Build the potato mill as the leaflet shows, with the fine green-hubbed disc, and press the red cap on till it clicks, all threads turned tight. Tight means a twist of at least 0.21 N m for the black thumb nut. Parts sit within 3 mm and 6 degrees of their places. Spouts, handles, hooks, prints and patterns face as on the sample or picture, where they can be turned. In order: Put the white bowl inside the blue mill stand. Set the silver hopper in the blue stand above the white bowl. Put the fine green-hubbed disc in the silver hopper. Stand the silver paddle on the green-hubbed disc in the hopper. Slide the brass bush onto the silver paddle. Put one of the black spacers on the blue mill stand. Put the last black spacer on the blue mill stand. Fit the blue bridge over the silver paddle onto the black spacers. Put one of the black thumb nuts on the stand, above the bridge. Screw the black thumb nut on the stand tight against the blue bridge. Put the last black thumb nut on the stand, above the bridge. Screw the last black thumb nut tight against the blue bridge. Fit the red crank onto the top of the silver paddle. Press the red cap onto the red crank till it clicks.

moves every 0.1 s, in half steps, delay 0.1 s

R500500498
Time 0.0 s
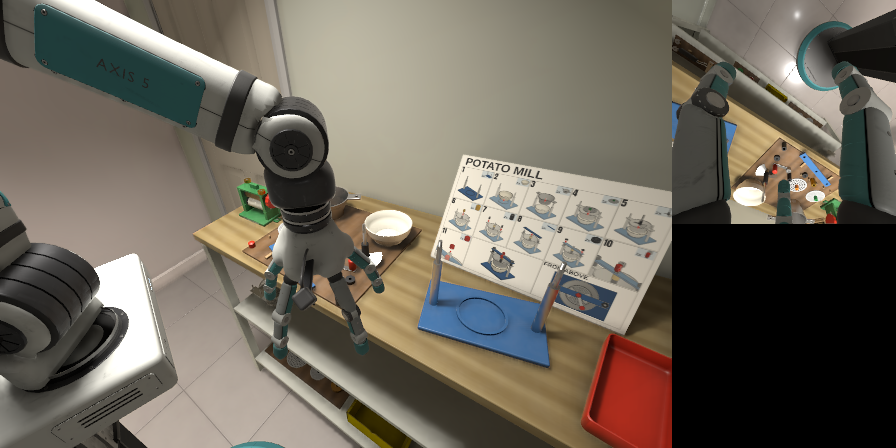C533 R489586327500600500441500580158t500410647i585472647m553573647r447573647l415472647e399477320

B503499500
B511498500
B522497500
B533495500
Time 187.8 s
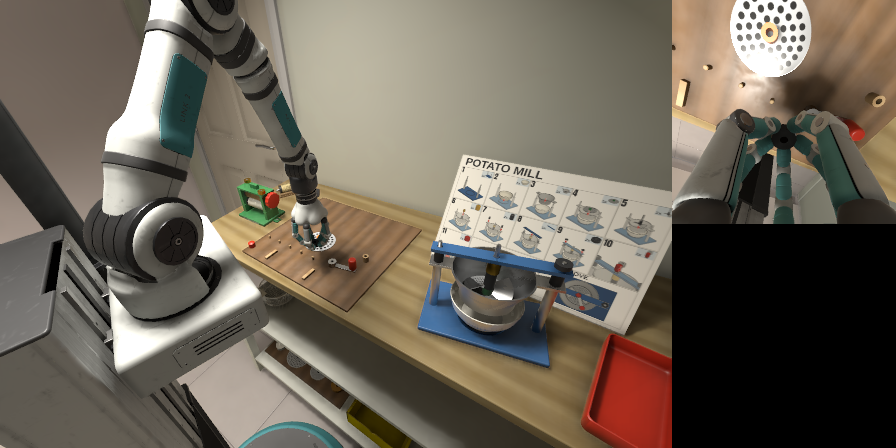C533 R473635433500600500548500412024t500480646i519494646m511516646r488516646l482494646e451486388

R576438452498478500500i485507491m491487492l515504492
R576440450498478500500t500510494
R578442451500476500500l514504492
R578444449500476498500
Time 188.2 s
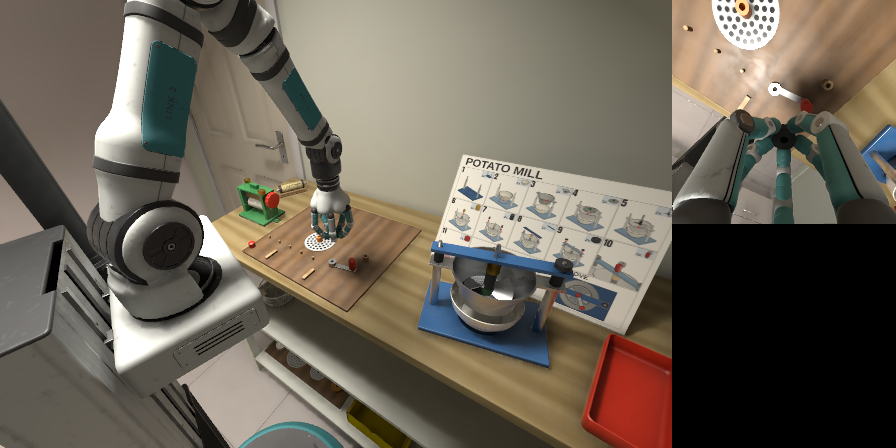C533 R490622423499600500562501422023t500480645i519494646m511516646r488516646l482494645e454479374

R580446449498478498500
R580448449498478500500
R582450449498478500500
R583452447500478500500
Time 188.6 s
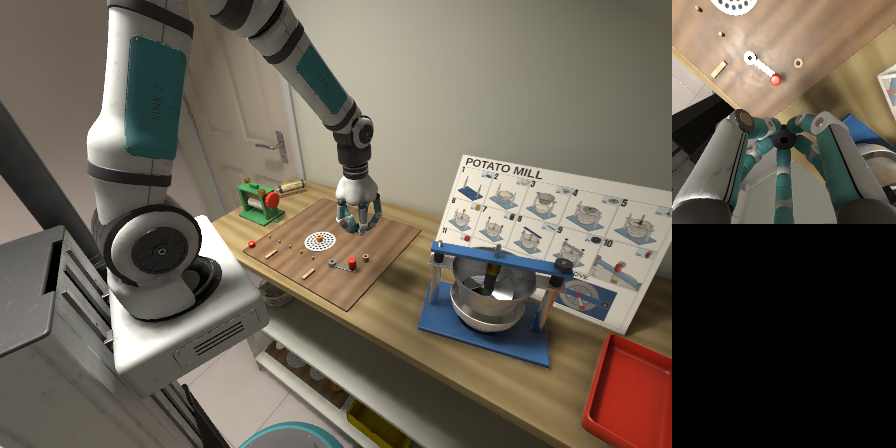C533 R508610412499600500575501434023t500480645i519494646m511516646r488516646l482494645e456476364

R583454447500476498500
R585456445500476498500
R585460445498476500500
R587464446498474500500
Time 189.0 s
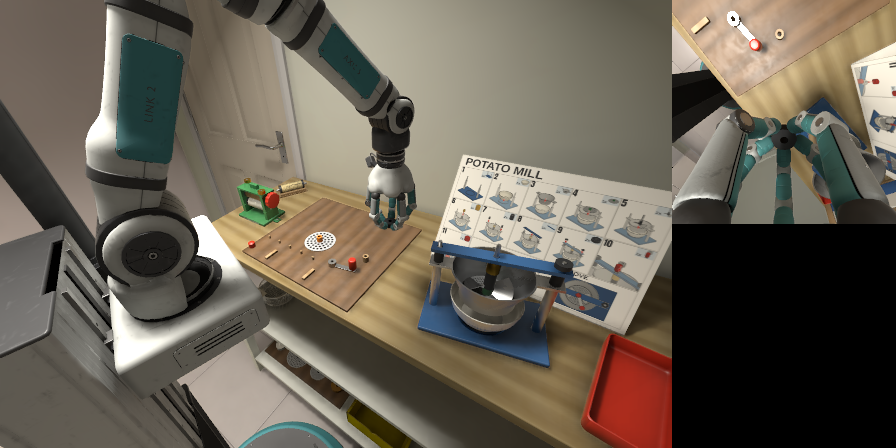C533 R527601401500600501585501448023t500480645i519494646m511516646r488516646l482494645e459475358

R587470446500472498500
R585480445500470498500
R570498452498472500500
R553518464498474500500
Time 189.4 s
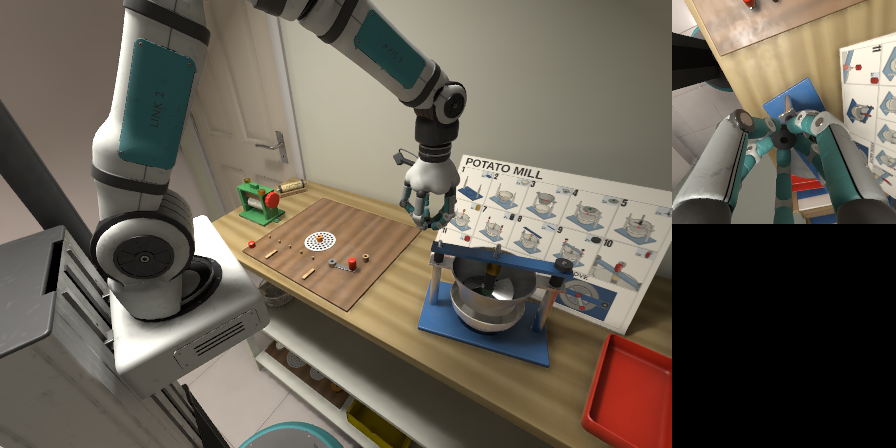C533 R546595390500600500595500468023t500480645i519494646m511516646r488516646l482494645e466477355

R528526481500484498500
R509522495500494498500
R496510500
R496502500
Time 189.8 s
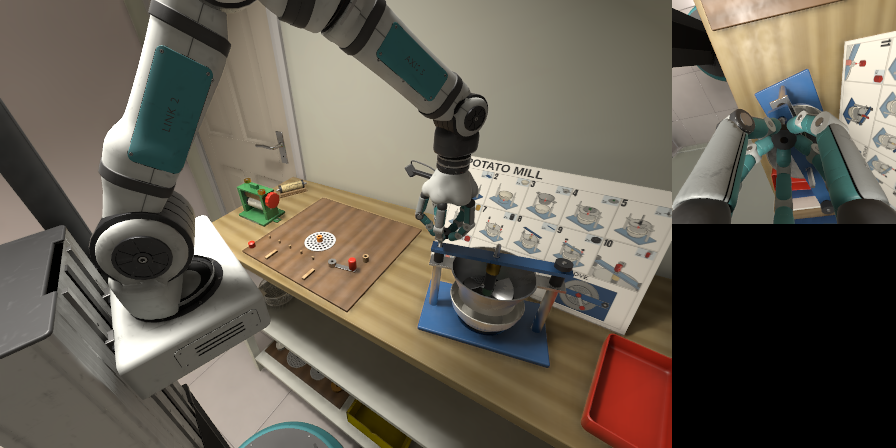C533 R552600386500600500597500478023t500480645i519494646m511516646r488516646l482494645e473481355

hold
hold
R496506498
R494512497
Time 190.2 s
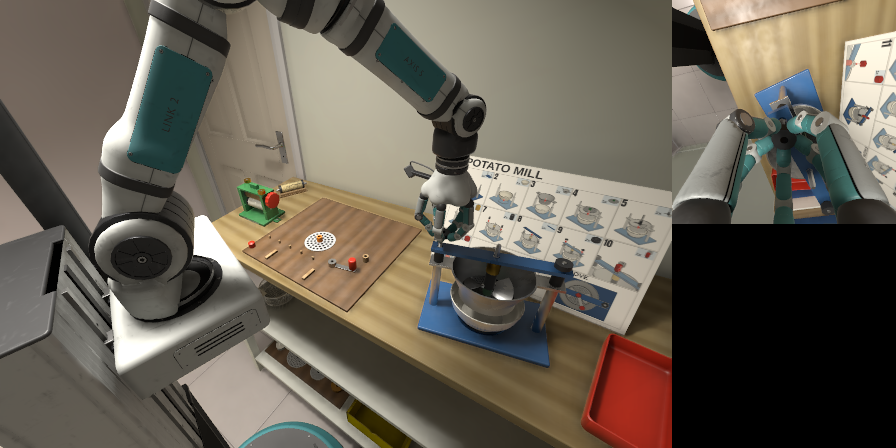C533 R552601386500600500597500477023t500480645i519494646m511516646r488516646l482494645e473481355

R494514497
R496512498
R498508498t500510495m492487491r511487490
Rt500506498i491505495m495491495r508491495l509502496
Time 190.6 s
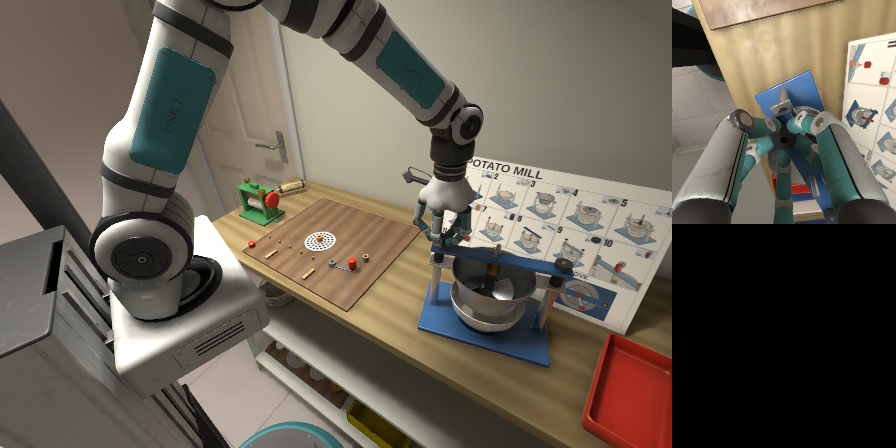C533 R551604386500600500597500477023t500480645i519494646m511516646r488516646l482494645e474482356

hold
hold
R498504498r508491494l509502495
R498508498500506500500
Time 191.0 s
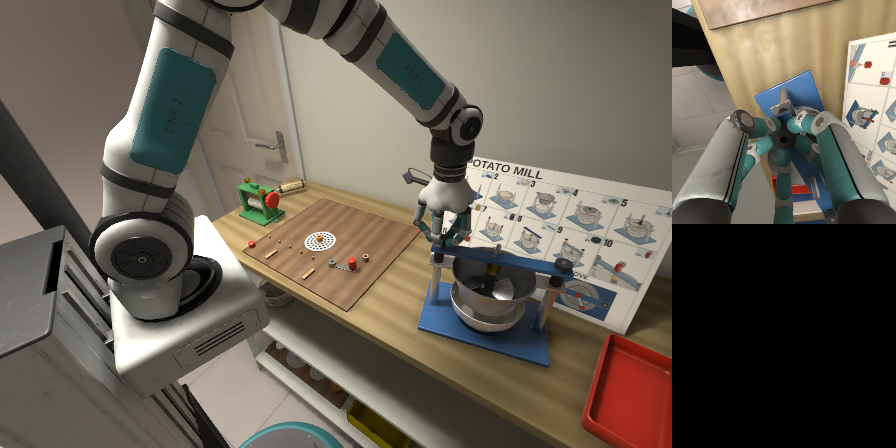C533 R551604386500600500597500477024t500480646i519494646m512516646r488516646l482494646e474482356

R498506498500542500500
R500502498500582500500t500508496i489506494m494491494r508490493l510503495
R500502498500600500500t500509495i487507493m493489493r509489492l512503494
R500502498500602500500t500511494i486508492m492488492r510487491l514504493
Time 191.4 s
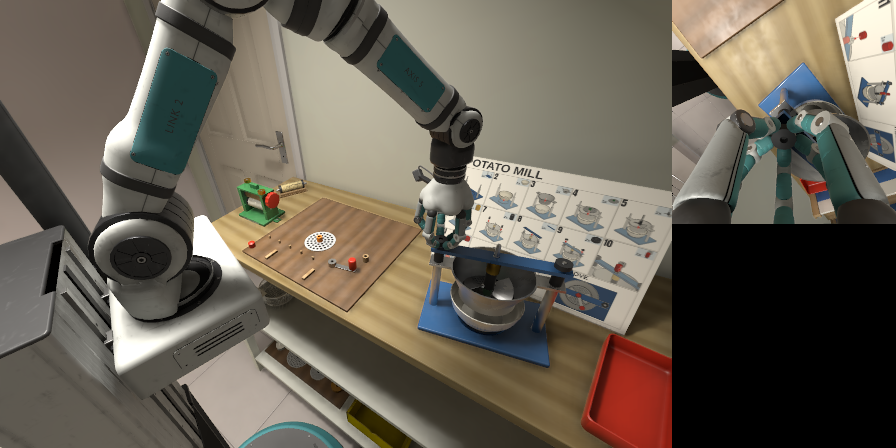C533 R551605386500600500580500441024t500480646i519493646m512515645r488516646l482494645e475482356

R498502498500602500500i485508491m491488492l514504492
R498502498500604500500
R500502498500604498500l514503492
R498500498500602498500
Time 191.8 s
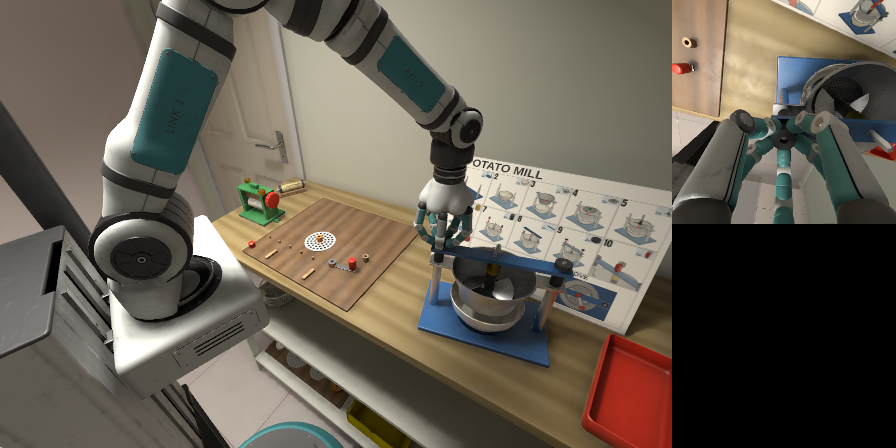C533 R551605386500600500516500401023t500480645i519494646m511515645r488516646l482494645e475482356

R498500498500602500500
R500502498500604500500
R498500498500602500500
R498500498500594500500
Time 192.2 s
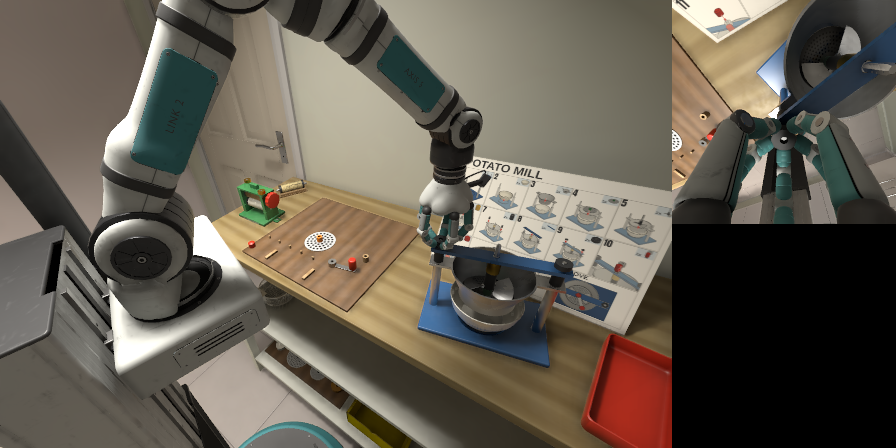C533 R551605386500600500442500419023t500481645i519494645m511516645r488516646l482494645e475482356

R498500498500560500500
R498500498
hold
hold
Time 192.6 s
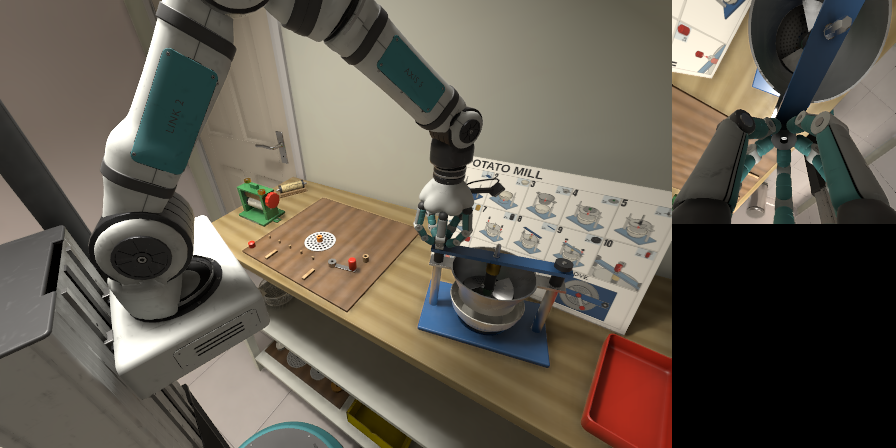C533 R551605386500600500417500444023t500481645i519494646m511516645r488516646l482494645e475482356

Rt500505498i493504497m496493497r506493496l507501497
R498498498500492500500t500501500i499500500m500499500r500499500l501500500
R498498498500456500500t500499500i501500500m500501500r500501500l499500500
R500498498500416500500r500501500
R498498498502398500500t500499499i501500499m501500499r500501499l499500499
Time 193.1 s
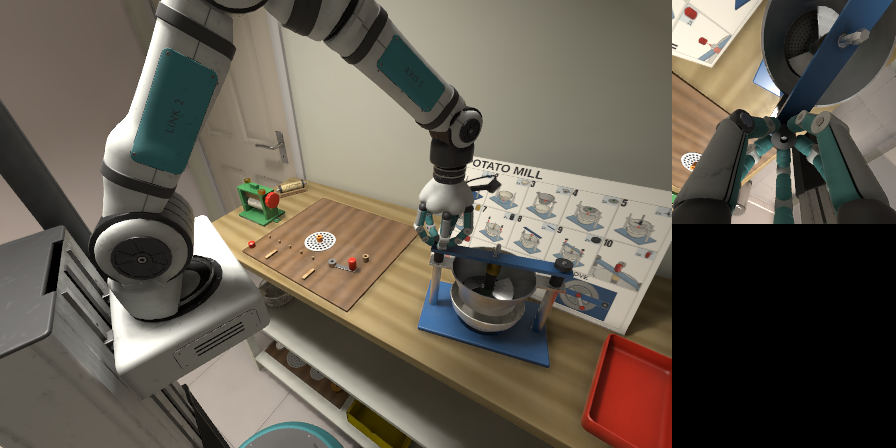C533 R551605386500600500432500427027t500479646i520493646m512517646r487517646l480493646e474482356

R498498498502396500500m501500499
R498496498500396500500t500495500i504498500m503503500r498503500l496499500
R500496498500396500500m503503500r498503500
R500496498500396500500t500497500i503499500l497499500
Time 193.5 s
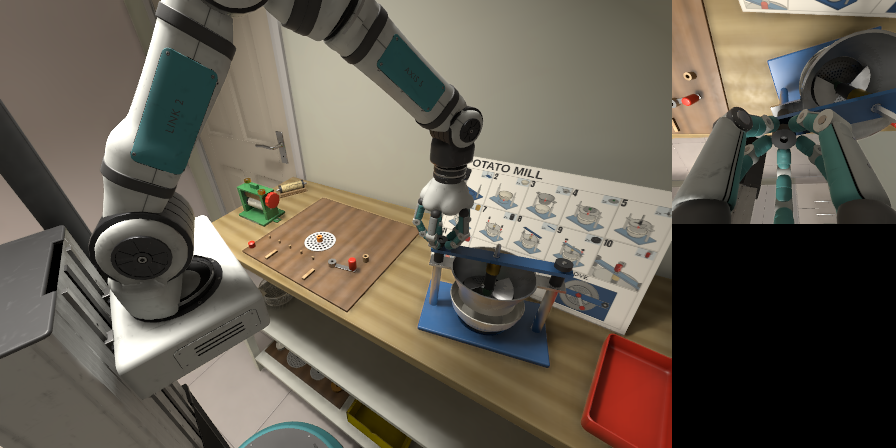C533 R551605386500600500504500400031t500476645i522493646m513519646r486519646l478493645e474482356

R498496496500396500500t500499500i503499500m502502500r499502500l498499500
R498496498502394500500t500499501r499502501l498499501
R498498498502394500500t500498501i502499501m501501501l498499501
R498498498500396498500m501501501r499501501
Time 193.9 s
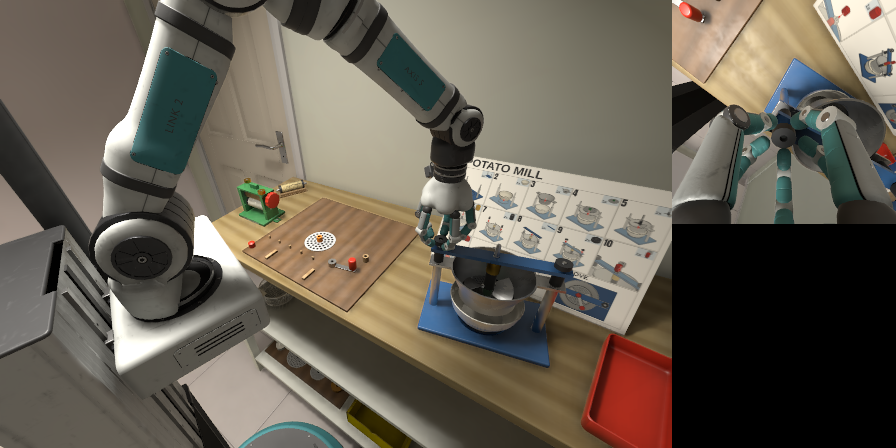C533 R551605386500600500575500433037t500474646i525492646m516521646r485522646l475492646e474482356

R498498498500396498500i501500501l498500501
R498498498500396500500
R498500498500396500500
R498500498500396500500
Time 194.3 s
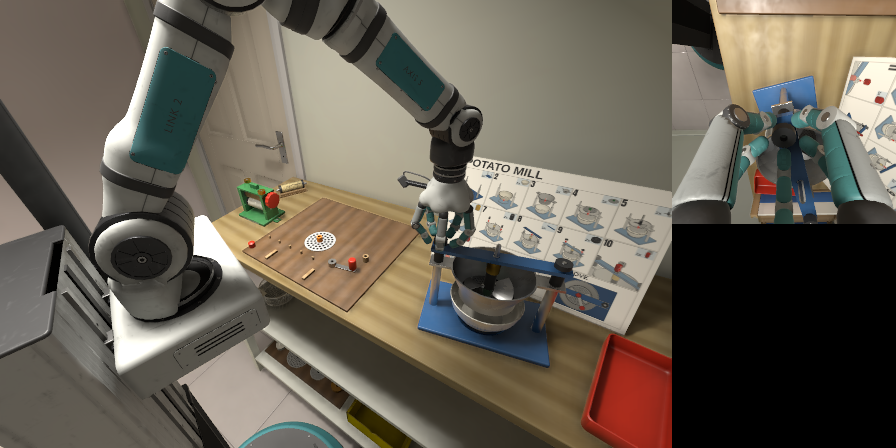C533 R551605386500600500600500506039t500472646i527491647m516522647r484522647l474492647e474482356

R498498498500396500500
R498498498500396500500
R498498498500396500500
R500498498500396500500
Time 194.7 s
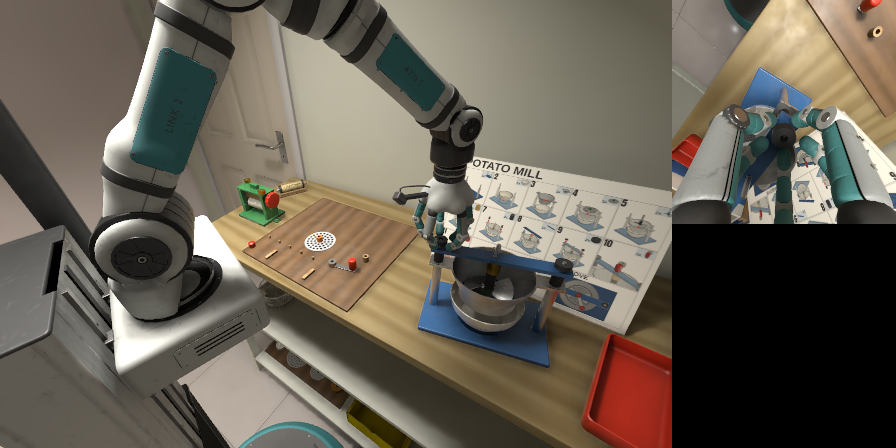C533 R551605386500600500565500576039t500472646i527491647m516522647r484522647l473492647e474482356

R500498498500396500500
R498498498500396500500
R498498498500396498500
R498498498500396498500
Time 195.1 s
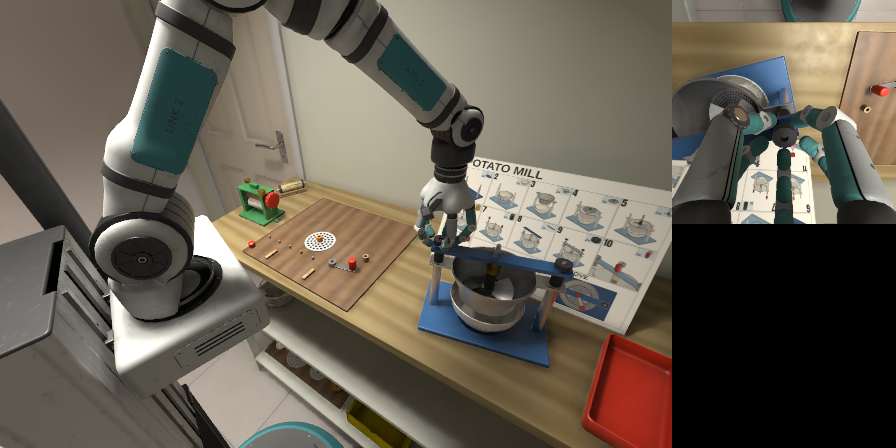C533 R551605386500600500492500600039t500472646i527491647m516522647r484522647l473492647e474482356

R498498498500394500500
R498498498500394500500
R498500498500396500500
R498500498500396500500i499500500m499499500r501499500l501500500
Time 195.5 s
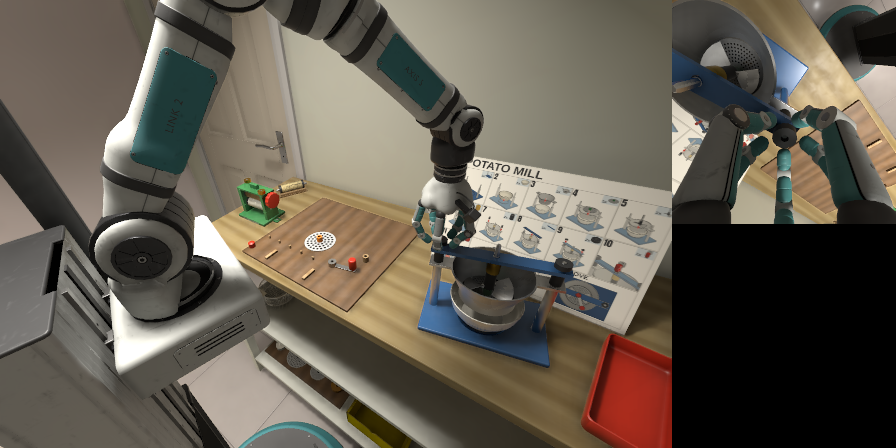C533 R551605386500600500423500563039t500472646i527491647m516522647r484522647l473492647e474482356

R498498498500396500500t500504500i496501500m497497500r503496500l504501500
R498498498500396500500t500505500i495502500m497496500l505501500
R498500498500424500500i495502500m497496500r503495500l505502500
R498500498500466498500t500505500i495502500m497496500r503496500l505502500
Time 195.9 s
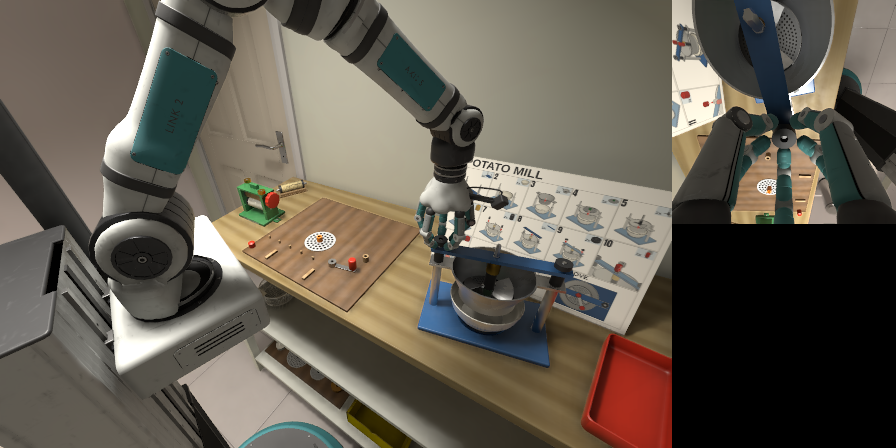C533 R551605386500600500400499492032t500476646i523492647m514520647r486519647l477492647e474482356

R498500498500520498500t500502499i496501498m498497498r502497498l504501498
R498500498502570500500t500505498i492502496m496494496r505493496l508502496
R500500498502598500500t500506496i489504494m493491494r507490493l511503494
R500498498500604500500t500507497i489504494l511503494
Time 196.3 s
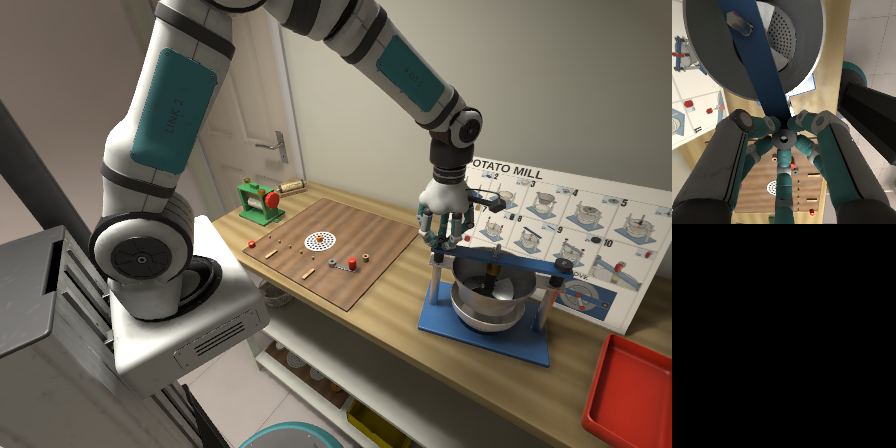C533 R551605386500600500402500519025t500480646i520493646m512516645r488517646l480494646e474482356

R498496498500604500500t500506497i488504494m493491495r507489494l512503494
R500496498500604500500r507490494
R500496498500604500500
R500496498500606500500m492491494
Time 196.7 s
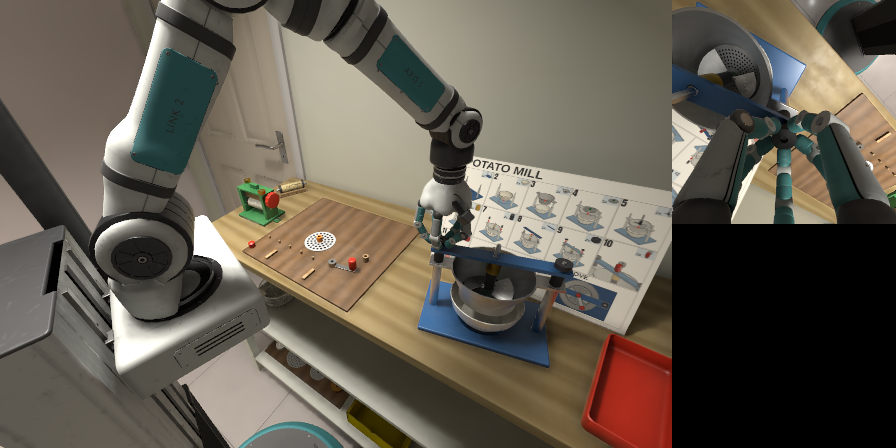C533 R551605386500600500445500583023t500480645i519493646m512515645r489516646l481495646e474482356

R500496498500606500500t500506497
R498496498500604500500
R498496498500604500500
R500496498500604500500
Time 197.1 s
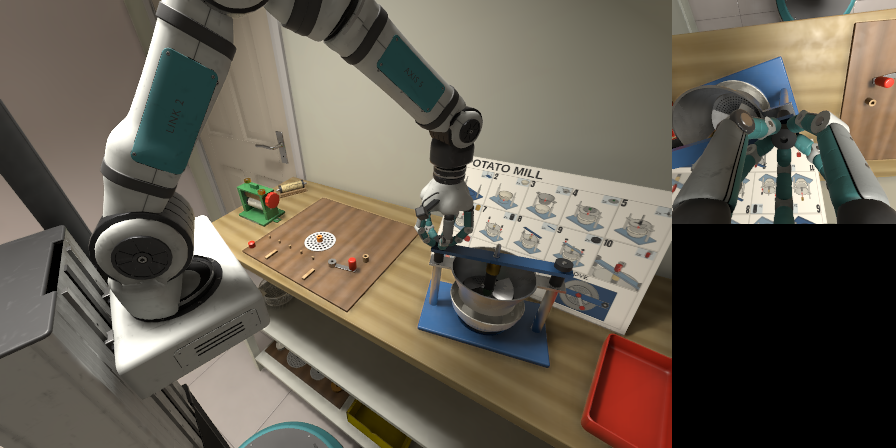C533 R551605386500600500521500598023t500480645i519493646m512515645r489516646l481495646e474482356

R500496498500604500500
R498496498500604500500
R498498498500604500500
R498498498500606498500
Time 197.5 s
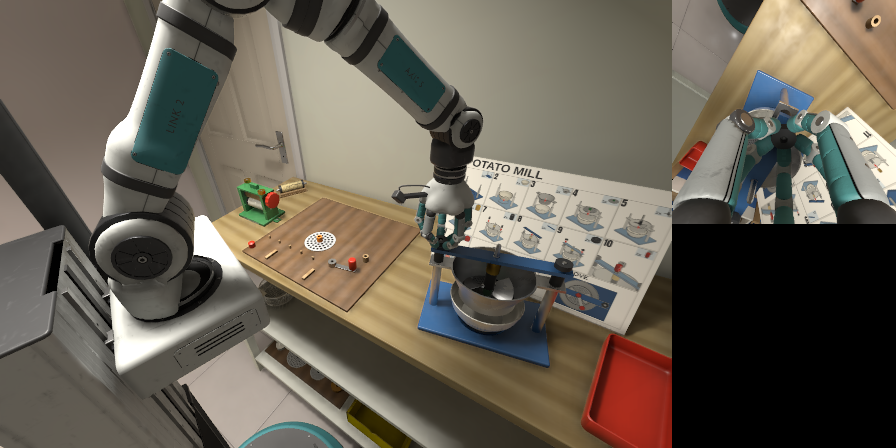C533 R551605386500600500584501554023t500480645i519493646m512515645r489516646l481494646e475482356

R498496498500606498500
R498496498502604500500
R498498498502604500500i488505493m492493494r507491494l512502494
R498496498500604500500
